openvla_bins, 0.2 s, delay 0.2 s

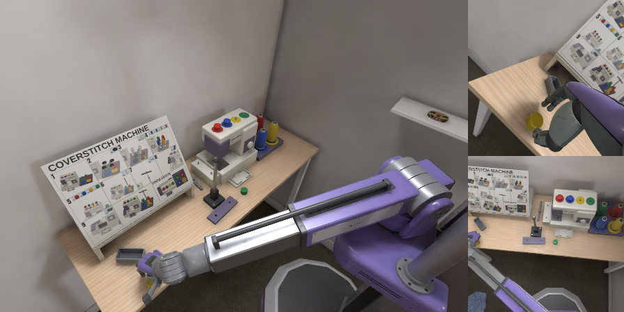R -276 405 822, -8 74 66, -81 -43 38, 44, tips 15 18 122, 24 77 123, 6 77 123, -9 31 78, -18 32 70. Base. Camera 921, 8 -74 -66

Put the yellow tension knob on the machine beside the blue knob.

127 134 134 128 128 128 104 128 132 128 128 125 128 128 125 128 128 128 128 128 128 128 128 128 128
